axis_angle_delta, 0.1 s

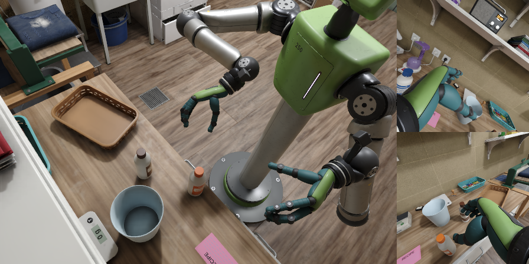R 524 34 260, 45 57 -69, 81 -59 4, 59, tips 15 10 124, 21 84 126, 4 84 125, -12 85 122, -27 87 110. L 494 316 378, 76 -60 -27, -64 -76 -13, 96, tips 15 12 123, 21 -106 124, 4 -106 125, -13 -107 122, -28 -104 102. Camera 785 410 913, -32 -45 -83, -89 45 10

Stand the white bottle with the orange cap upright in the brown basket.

right position: 0.2 3.9 -3.0; rotation: -0.40 0.75 0.53 3.8; gripper: 5.9; thumb: 0.0 0.0 0.0; index: 0.0 0.0 0.0; middle: 0.0 0.0 0.0; ring: 0.0 0.0 0.0; little: 0.0 0.0 0.0
left rotation: -0.31 -0.33 -0.89 0.1
